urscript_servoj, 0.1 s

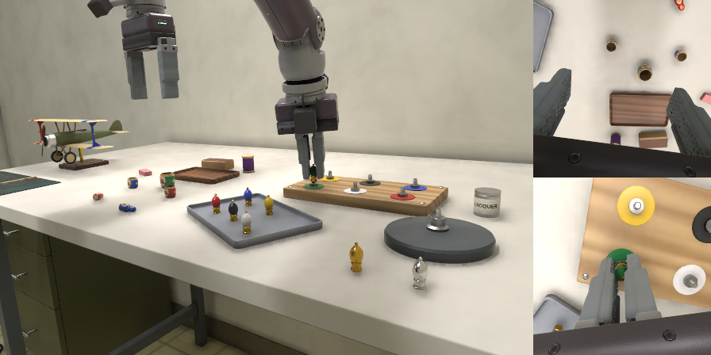R joints -19 74 6 42 -1 47 166, 640 8 48, 20 6 -98, 54 -84 6, 12. L joints 6 23 23 86 0 48 -6, 485 235 188, 0 0 -100, 0 100 0, 94. Torso joints 696. Camera 103 -427 188, 68 70 -21, 71 -71 -4
servoj([-0.3287, 1.2896, 0.0977, 0.7284, -0.0089, 0.8172, 2.9030]) # right
rq_move(222) # right
servoj([0.1062, 0.4078, 0.3998, 1.5029, -0.0001, 0.8311, -0.1060]) # left
rq_move(0) # left
set_torso([0.696])

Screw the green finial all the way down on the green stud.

servoj([-0.3258, 1.2939, 0.0960, 0.7244, 0.0016, 0.8234, 2.7753]) # right
rq_move(190) # right
